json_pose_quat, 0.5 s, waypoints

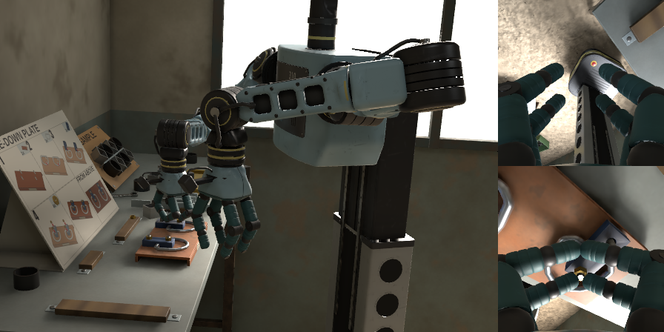R 339 -155 33, 0 0 -100, 30 -95 0, 0, tips 19 -8 108, 19 7 108, -19 9 108, -19 -10 110. L 340 337 171, 0 1 -100, 47 -88 -1, 33, tips 19 25 131, 19 -25 131, -19 -25 131, -19 25 131. Base. Camera 591 1291 546, -28 -93 -24, -96 28 4
{"right": {"position": [0.339, -0.155, 0.033], "rotation": [0.000, -0.988, -0.153, 0.001], "gripper": 0.000, "thumb": [0.019, -0.008, 0.108], "index": [0.019, 0.007, 0.108], "middle": [-0.019, 0.009, 0.108], "ring": [-0.019, -0.010, 0.110]}, "left": {"position": [0.340, 0.337, 0.171], "rotation": [0.005, -0.970, -0.243, 0.001], "gripper": 0.033, "thumb": [0.019, 0.025, 0.131], "index": [0.019, -0.025, 0.131], "middle": [-0.019, -0.025, 0.131], "ring": [-0.019, 0.025, 0.131]}, "base": [0.000, 0.000, 0.000]}

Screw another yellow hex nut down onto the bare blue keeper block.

{"right": {"position": [0.333, -0.147, 0.033], "rotation": [-0.001, -0.914, -0.406, 0.001], "gripper": 0.012, "thumb": [0.019, -0.014, 0.109], "index": [0.019, 0.015, 0.109], "middle": [-0.019, 0.014, 0.108], "ring": [-0.019, -0.014, 0.109]}, "left": {"position": [0.341, 0.337, 0.171], "thumb": [0.019, 0.024, 0.131], "middle": [-0.019, -0.026, 0.131]}}
